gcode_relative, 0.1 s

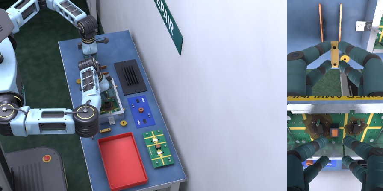R 481 -9 854, 37 0 -93, -1 100 0, 23, tips 19 -19 131, 19 20 131, -19 20 131, -19 -19 131. L 433 172 899, 0 0 -100, 1 -100 0, 7, tips 19 11 131, 19 -13 131, -19 -12 131, -19 12 131. Base. Camera 253 -1244 2349, 19 61 -77, 96 -26 3

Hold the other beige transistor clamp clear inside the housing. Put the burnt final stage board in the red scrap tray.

T2 G91 G1 X0.0 Y0.0 Z0.0 A0.0 B0.0 C0.0 S0.0
